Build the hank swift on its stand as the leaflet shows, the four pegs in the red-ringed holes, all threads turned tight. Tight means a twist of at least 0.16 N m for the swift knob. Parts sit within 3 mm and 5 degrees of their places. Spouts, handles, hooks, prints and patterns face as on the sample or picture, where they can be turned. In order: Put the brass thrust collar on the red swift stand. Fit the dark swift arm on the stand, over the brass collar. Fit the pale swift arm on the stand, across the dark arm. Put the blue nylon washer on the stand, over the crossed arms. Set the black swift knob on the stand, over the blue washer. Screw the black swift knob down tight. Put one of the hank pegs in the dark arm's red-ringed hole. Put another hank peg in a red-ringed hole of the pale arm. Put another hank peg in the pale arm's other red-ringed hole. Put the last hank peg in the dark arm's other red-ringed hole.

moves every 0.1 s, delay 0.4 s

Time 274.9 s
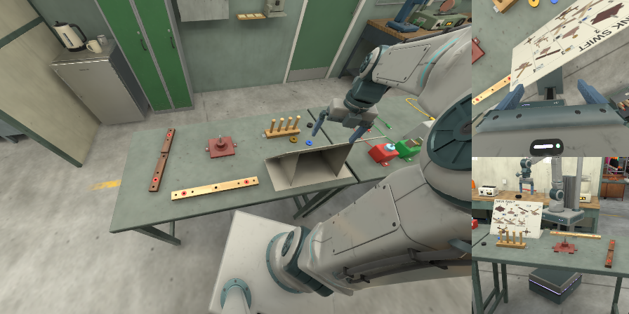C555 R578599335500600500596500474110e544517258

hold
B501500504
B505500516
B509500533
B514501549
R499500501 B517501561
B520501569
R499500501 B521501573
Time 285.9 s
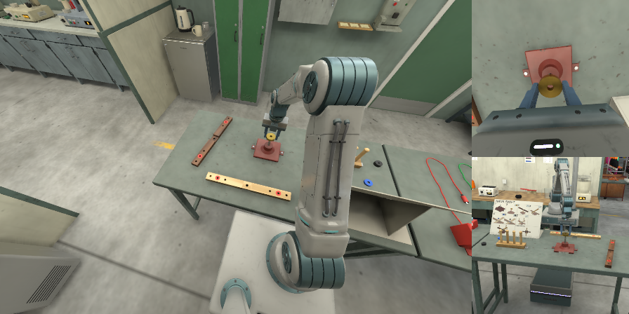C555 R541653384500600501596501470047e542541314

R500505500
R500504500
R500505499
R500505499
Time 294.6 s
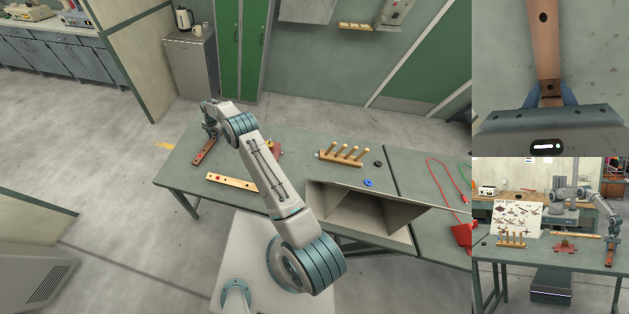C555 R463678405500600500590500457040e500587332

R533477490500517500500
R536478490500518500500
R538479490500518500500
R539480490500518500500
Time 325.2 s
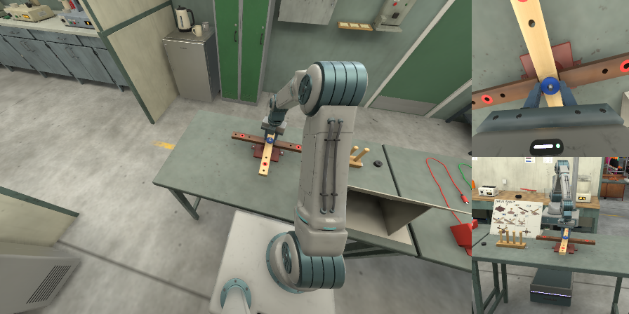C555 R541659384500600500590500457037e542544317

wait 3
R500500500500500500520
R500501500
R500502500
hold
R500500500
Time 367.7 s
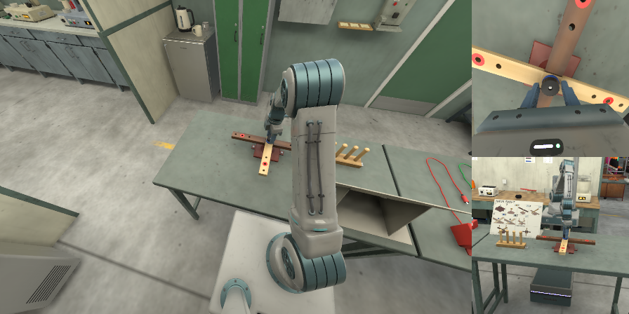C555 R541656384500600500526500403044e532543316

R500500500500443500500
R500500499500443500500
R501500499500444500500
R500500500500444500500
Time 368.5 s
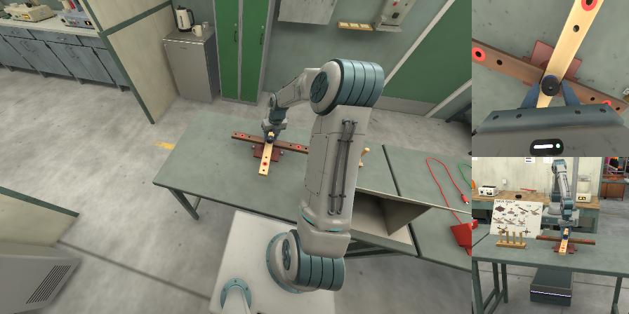C555 R542656384500600500595500532044e547543316

R500500500500444500500
R500500500499444500500
R500500500500444500500
R501500500500444500500
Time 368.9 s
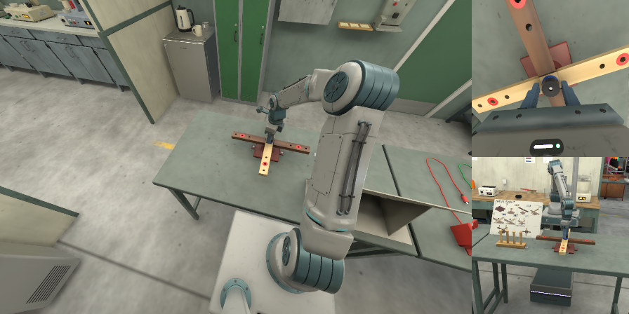C555 R542656384500600500541500591044e555544316

R500500499500453500500
R500500500500464500500
R500500500500479500500
hold
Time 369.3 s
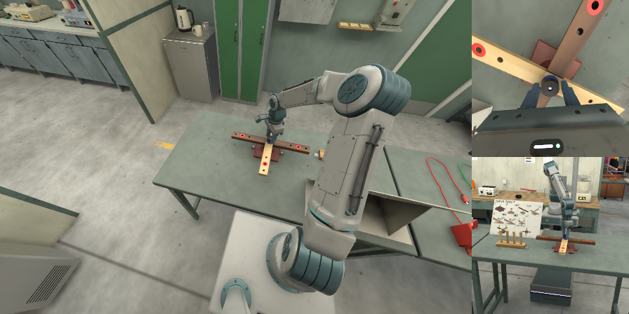C555 R542656384501600500462500592044e563547316

hold
R500500500500501500460
R500500500500500500460
R500500500500500500466
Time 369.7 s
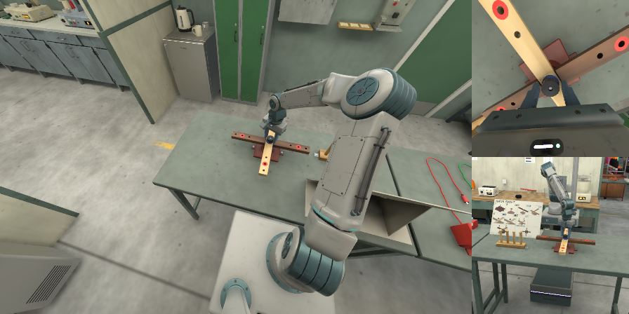C555 R542657384501600500425501566044e568549316

hold
hold
hold
R500500500500501500500
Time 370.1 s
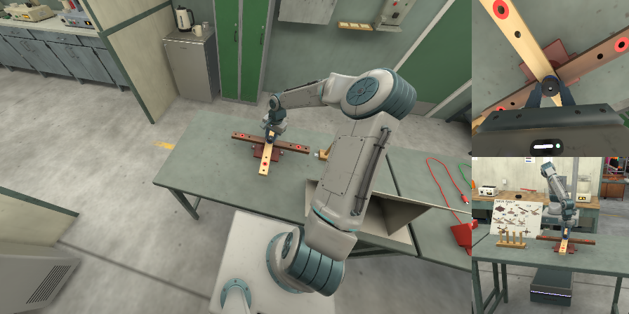C555 R542657384501600500425501566033e568549316

R500500500500511500500
R500500500500524500500
R500500500500539500500
R500500500500549500500
R500500500500554500500
R500500500500556500500
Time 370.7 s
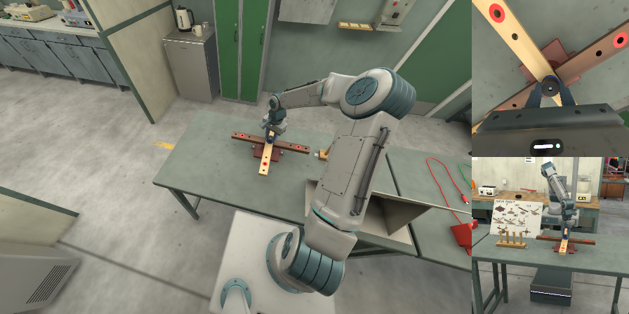C555 R542657384501600500433501574033e568549316

R500500500500556500500
R500500500500556500500
R500500500500556500500
R500500500500556500500
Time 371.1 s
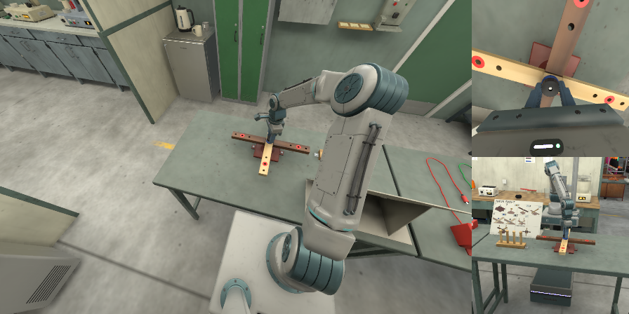C555 R542657384501600500497500600033e561546316

R500500500500556500500
R500500500500556500500
R500500500500556500500
R500500500500556500500
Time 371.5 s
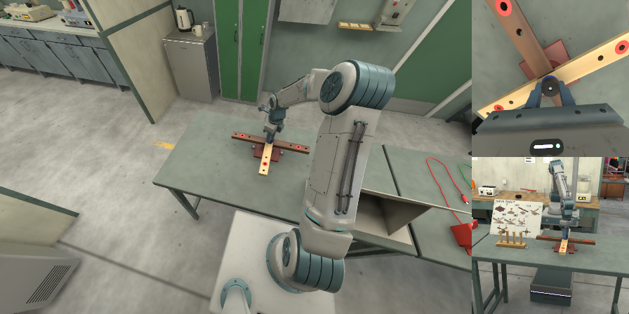C555 R542657384500600500571500571033e553544316

R500500500500556500500
R500500500500556500500
R500500500500555500500
R500500500500555500500
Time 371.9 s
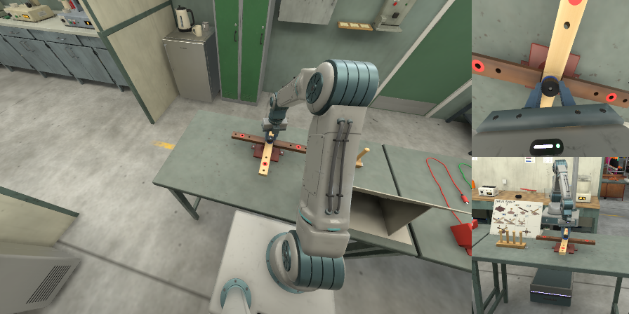C555 R542657384500600500600500497033e545543316

R499500500500556500500
R499500500500556500500
R499500500500556500500
R499500500500556500500
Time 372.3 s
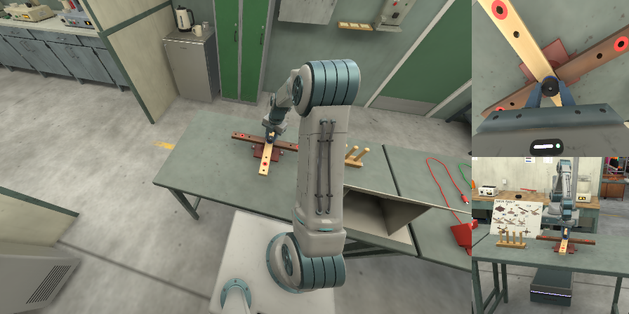C555 R542657384500600500567500426033e538543316

R499500500500556500500
R499500500500556500500
R499500500500556500500
R499500500500555500500
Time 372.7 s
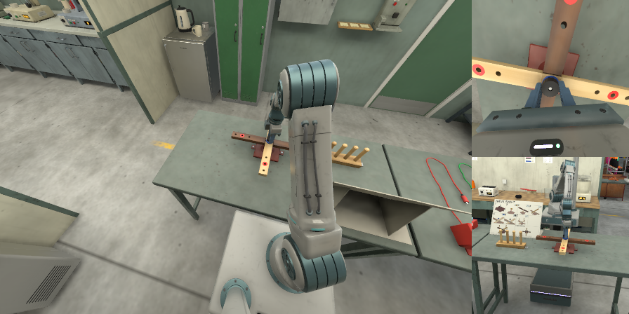C555 R541657384500600500492500400033e530544316

R499500501500548500500
R499500501500539500500
R499500501500530500500
R499500501500524500500
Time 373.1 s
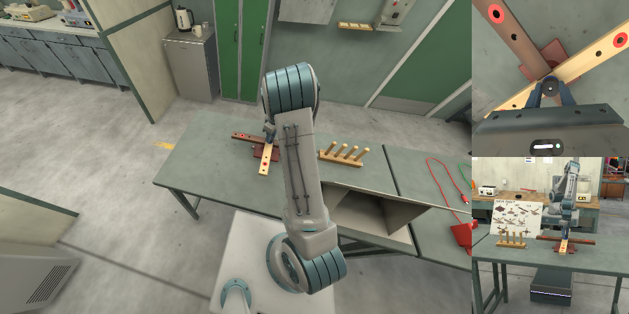C555 R541657384500600500422500437033e522546316

R499500501500518500500
R500500500500514500500
R500500500500508500500
hold
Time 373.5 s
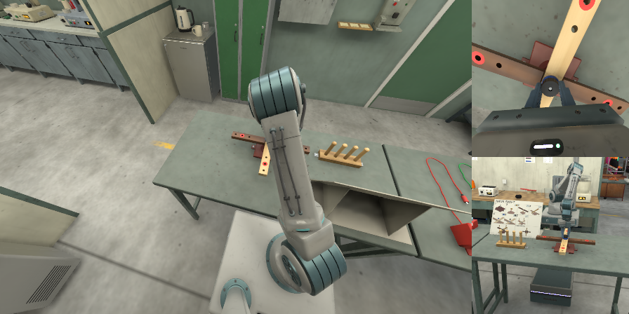C555 R541657384500600500401500485033e516548316

hold
R499500500500501500513
hold
hold
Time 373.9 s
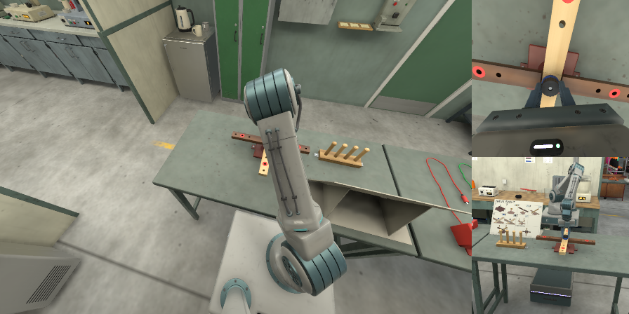C555 R541657384500600500400500501033e514549316

hold
hold
hold
R501499500
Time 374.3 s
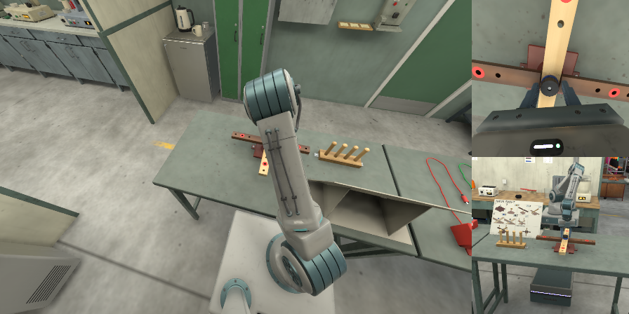C555 R541657384500600500400500502046e514549316

hold
R501496500
R500492500
R502486499500498500500
R509477498500495500500
R519471497500491500500
R533473495500489500500
